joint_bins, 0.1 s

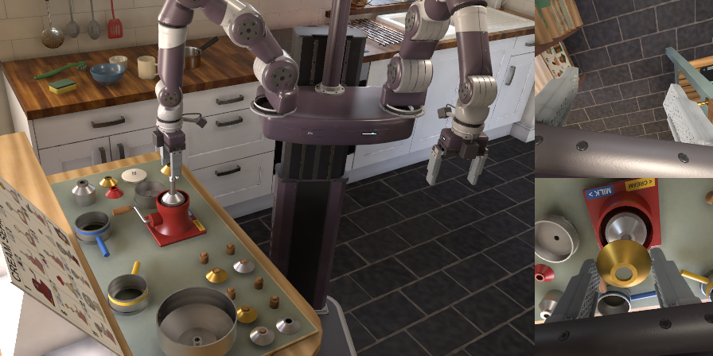R joints 80 37 6 132 -1 5 -14, 109 -475 222, 0 0 -100, 91 42 0, 57. L joints 2 13 16 111 0 40 -1, 405 197 363, 0 0 -100, 0 100 0, 94. Torso joints 930. Base. Camera 1415 -415 1012, -84 14 -53, 12 99 6

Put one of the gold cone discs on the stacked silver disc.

127 135 132 124 125 121 132 131 128 128 128 128 128 128 128 255 128 128 128 128
